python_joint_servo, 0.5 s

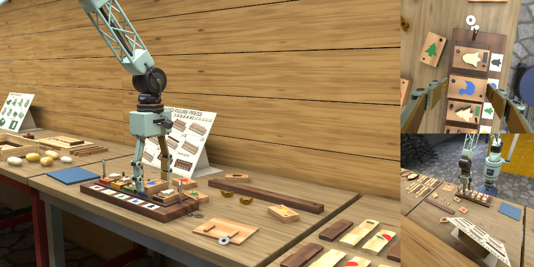R joints 6 44 99 0 36 83, 826 -85 920, 0 0 -100, -100 -2 0, 100. Torso joints 146. Base. Camera -4 -1063 1306, 73 66 -17, 67 -74 -1
arm.servo_j([0.105, 0.768, 1.735, -0.004, 0.636, 1.454])
arm.gripper.move(0.100)
torso.move(0.146)
base.move(0.000, 0.000, 0.000)

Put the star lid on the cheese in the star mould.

arm.servo_j([0.118, 0.727, 1.706, -0.004, 0.705, 1.458])
